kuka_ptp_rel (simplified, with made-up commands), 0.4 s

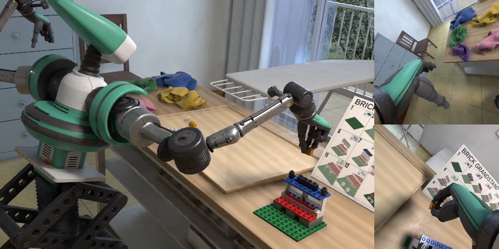R joints 120 99 -77 82 93 -77 -12, 464 -632 152, 2 0 -100, 100 -10 2, 11, tips 14 33 124, 23 58 126, 6 60 125, -10 43 56, -22 42 51. L joints 115 132 -32 122 111 -110 21, 196 471 289, -2 0 -100, -90 -43 2, 96, tips 15 12 123, 21 -106 124, 4 -106 125, -13 -107 122, -28 -104 102. Torso joints 112. Base. Camera -658 -1230 719, 66 65 -39, 72 -70 5

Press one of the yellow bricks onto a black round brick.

R: PTP_REL {A1 -0.30, A2 2.03, A3 3.83, A4 -12.71, A5 1.14, A6 -3.72, A7 -12.92}
R: GRIP(0.0)
R: SET_middle({middle_x 0.3, middle_y -1.2, middle_z -1.1})
L: PTP_REL {A1 0.03, A2 0.02, A3 -0.07, A4 0.01, A5 -0.02, A6 0.02, A7 -0.03}
